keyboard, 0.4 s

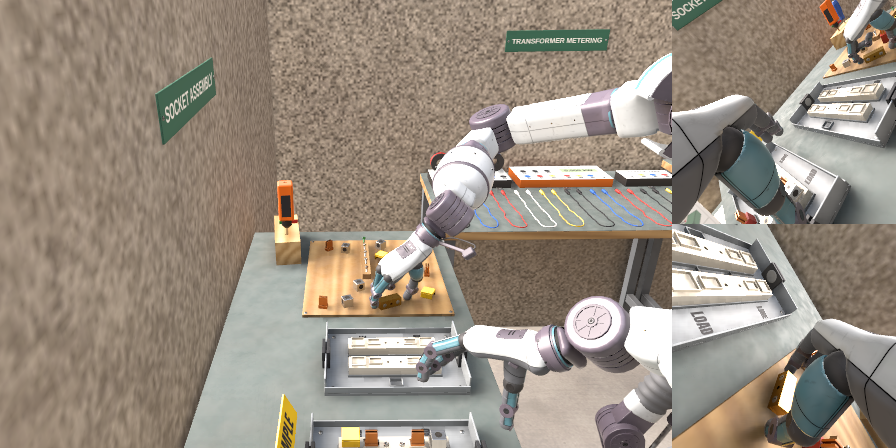R 123 713 1144, -14 96 24, -91 -3 -42, 45, tips 21 12 153, 21 102 155, 9 54 93. L 204 623 708, -31 95 6, 80 30 -52, 119, tips 22 14 152, 30 -130 154, 6 -130 154. Base. Camera 1592, -1 41 91, 100 1 0

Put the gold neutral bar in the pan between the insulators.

R> d2 f1 s3 i13 j6 x2 thumb 0 1 1
